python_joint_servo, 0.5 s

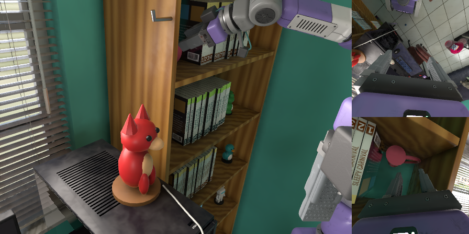R joints 2 -8 1 88 -58 51 16, 458 -438 1458, 69 -54 -49, 36 84 -41, 44. L joints -33 13 -12 60 -17 114 15, 377 173 1412, 0 0 -100, 0 100 0, 94. Torso joints 301. Camera 537 298 1600, -8 -88 -46, -100 5 7
right.servo_j([0.042, -0.144, 0.025, 1.529, -1.021, 0.883, 0.283])
right.gripper.move(0.044)
left.servo_j([-0.574, 0.229, -0.210, 1.046, -0.305, 1.983, 0.260])
left.gripper.move(0.094)
torso.move(0.301)

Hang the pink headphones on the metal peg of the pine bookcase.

right.servo_j([0.041, -0.014, -0.049, 1.329, -0.810, 0.962, -0.268])
right.gripper.move(0.041)
left.servo_j([-0.574, 0.230, -0.210, 1.044, -0.305, 1.984, 0.259])
